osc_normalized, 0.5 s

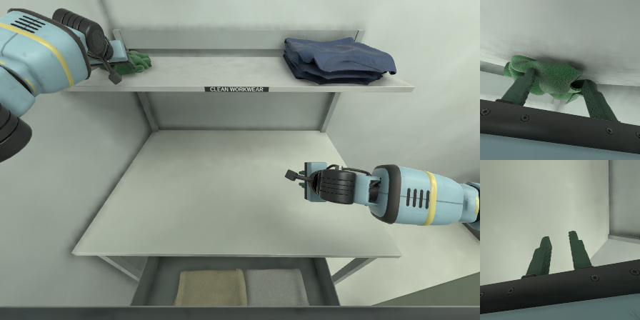R 530 -219 960, 71 1 -70, 70 -1 71, 28. L 803 422 1246, 80 23 -55, -29 96 -2, 72. Base. Head 0 43. Camera 135 -1 1416, 73 0 -68, 0 -100 0

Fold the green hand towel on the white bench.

[0.000, 0.000, 0.000, 0.000, 0.000, 0.000, 0.49, -0.007, -0.005, 0.022, 0.000, -0.002, -0.002, -0.30, 0.000, 0.000, 0.000, 0.000, 0.000]
